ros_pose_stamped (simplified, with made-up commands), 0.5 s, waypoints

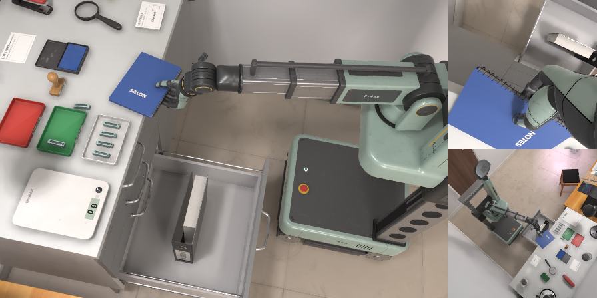R 806 93 905, 92 -21 -34, -33 7 -94, 12, tips 15 30 124, 21 57 126, 4 58 125, -12 59 122. Camera 527 836 2037, 3 -45 -89, -98 -19 6
pose: {position: {x: 0.8062, y: 0.0933, z: 0.9046}, orientation: {x: -0.511, y: 0.640, z: -0.450, w: 0.357}}
gripper: {position: 0.0125}
thumb: {thumb_x: 0.0152, thumb_y: 0.0301, thumb_z: 0.1244}
index: {index_x: 0.0212, index_y: 0.0570, index_z: 0.1265}
middle: {middle_x: 0.0044, middle_y: 0.0581, middle_z: 0.1254}
ring: {ring_x: -0.0122, ring_y: 0.0586, ring_z: 0.1218}

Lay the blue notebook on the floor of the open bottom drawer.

pose: {position: {x: 0.7980, y: 0.0933, z: 0.9275}, orientation: {x: -0.510, y: 0.640, z: -0.450, w: 0.357}}
gripper: {position: 0.0000}
thumb: {thumb_x: 0.0191, thumb_y: 0.0645, thumb_z: 0.1087}
index: {index_x: 0.0192, index_y: 0.0336, index_z: 0.1156}
middle: {middle_x: 0.0043, middle_y: 0.0470, middle_z: 0.1201}
ring: {ring_x: -0.0119, ring_y: 0.0525, ring_z: 0.1197}
